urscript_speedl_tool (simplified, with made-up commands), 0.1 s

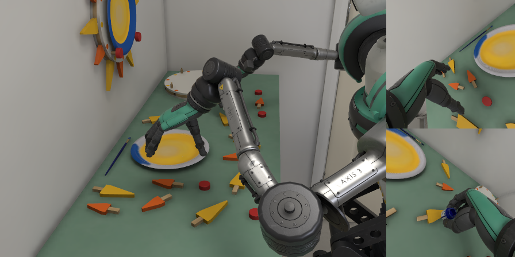R 101 543 1221, 1 100 1, -94 0 35, 24, tips 15 26 124, 21 66 126, 4 64 125, -12 59 122, -27 61 109. L -48 472 806, 0 100 0, 98 0 -19, 96, tips 15 12 123, 21 -106 124, 4 -106 125, -13 -107 122, -28 -104 102. Base. Camera 603, -1 46 89, 100 3 0

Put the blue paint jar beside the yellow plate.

right: speedl(in_tool([0.219, 0.022, 0.014, 0.00, 0.01, 0.09]), a=5)
right: rq_move(230)
right: set_thumb([0.000, 0.000, 0.000])
right: set_index([0.000, 0.000, 0.000])
right: set_middle([0.000, 0.000, 0.000])
right: set_ring([0.000, 0.000, 0.000])
right: set_little([0.000, 0.000, 0.000])
left: speedl(in_tool([0.000, 0.000, 0.000, 0.00, 0.00, 0.00]), a=5)
left: rq_move(0)
left: set_thumb([0.000, 0.000, 0.000])
left: set_index([0.000, 0.000, 0.000])
left: set_middle([0.000, 0.000, 0.000])
left: set_ring([0.000, 0.000, 0.000])
left: set_little([0.000, 0.000, 0.000])
set_base([0.000, 0.000, 0.00])
